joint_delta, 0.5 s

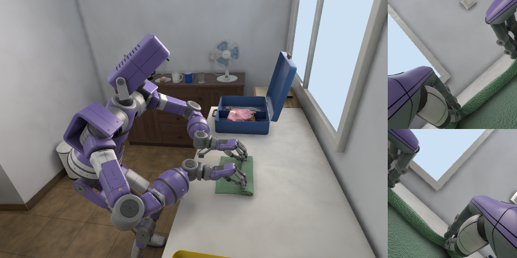R joints 80 42 -72 113 -23 -60 78, 618 -95 34, 70 1 -72, 70 17 69, 0, tips 15 39 124, 21 53 126, 4 51 126, -13 47 122. L joints 87 38 -82 112 -23 -67 83, 615 67 35, 70 1 -71, -71 16 -69, 0, tips 16 -37 125, 22 -52 126, 6 -52 126, -13 -47 122. Torso joints 340. Base. Camera 631 -801 690, -24 84 -49, 97 23 -7

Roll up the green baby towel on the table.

R526504504509601490459500t503523488i499488493m501495496r500506500 L520502513510598494459499t502476489i498514493m498505495r500495500 B500500500
